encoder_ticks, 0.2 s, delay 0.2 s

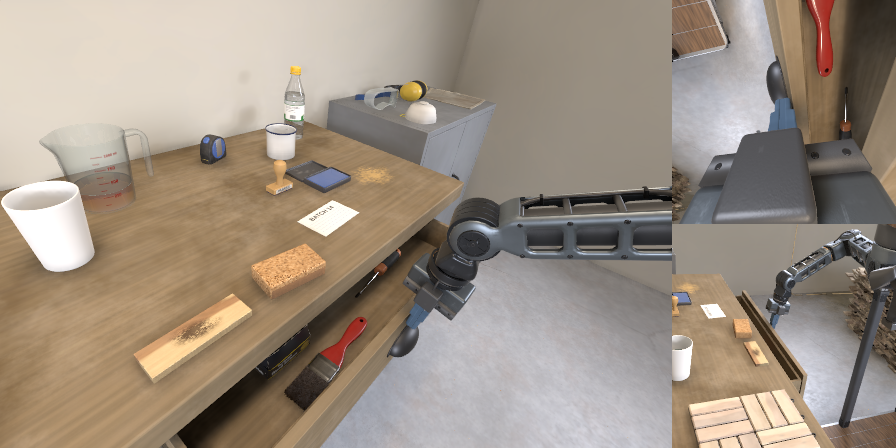R joints 109 91 -118 120 73 -56 -75, 565 -354 95, 16 0 -99, 99 0 16, 0. Torso joints 297. Camera 456 82 562, 48 -67 -56, -76 -64 10
3289,3078,707,3410,2880,1405,1193,0,297

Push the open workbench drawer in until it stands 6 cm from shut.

3321,3015,725,3403,2802,1498,1190,0,297
